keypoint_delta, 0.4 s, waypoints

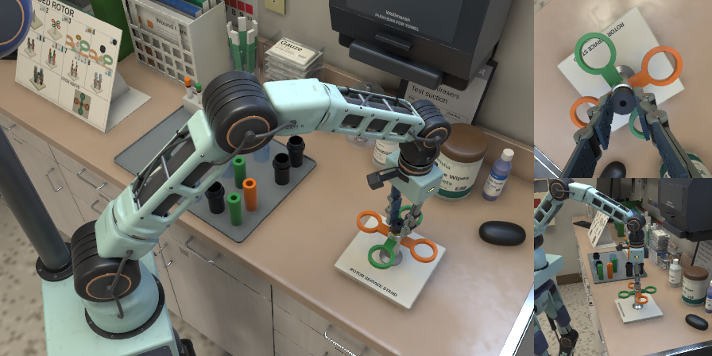R 254 926 685, 0 100 1, -56 -1 83, 29. Base. Camera 1077, -2 75 66, 100 3 0

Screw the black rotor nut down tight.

R500500500497500505503500495 B500500500
